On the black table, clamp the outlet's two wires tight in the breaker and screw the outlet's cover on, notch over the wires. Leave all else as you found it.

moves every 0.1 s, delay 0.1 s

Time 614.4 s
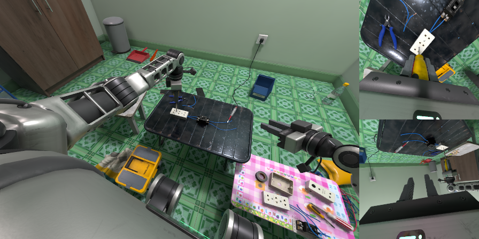C551 R577596324464546581409500459028e602581209 L494620384500600501509501400027e457562322 E526551

L499504499499529500500
L499504499500541500500
L499504499500550501500e495496502
L500504499500554501500
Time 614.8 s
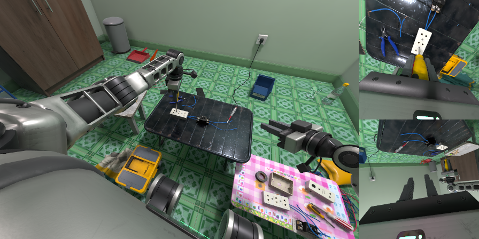C551 R577596324464546581409500459028e602581209 L494620384500600501471501404027e457561322 E526551

L499504499499554501500
L499504499499554500500
L499504499499554500500
L499504499500555501500
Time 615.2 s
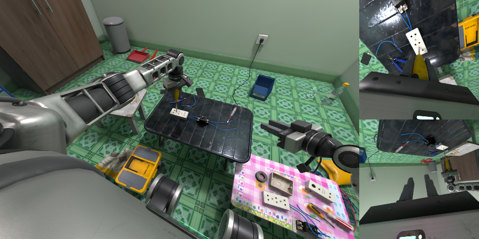C551 R577596324464546581409500459028e602581209 L494620384500600501411501455027e455559323 E526551

L499504499500555501500
L499504499499554501500
L499504499499554501500
L499504499500555501500
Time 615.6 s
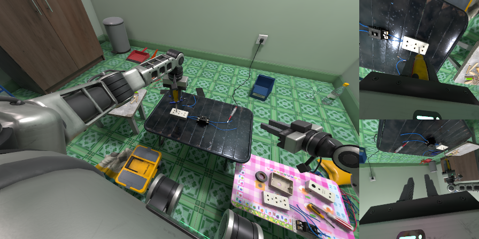C551 R577596324464546581409500459028e602581209 L495620384501600501406500535027e455558324 E526551

L499504499500554501500e497496502
L499504499500554501500e498495503
L499504499500555501500
L499504499500555501500
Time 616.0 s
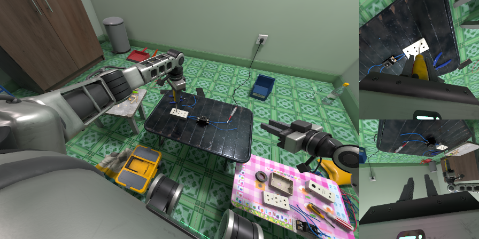C551 R577596324464546581409500459028e602581209 L495620384501600501461499592027e454556325 E526551

L499504499500554501500
L499504499499554501500
L498504499499555501500
L498504499500555500500
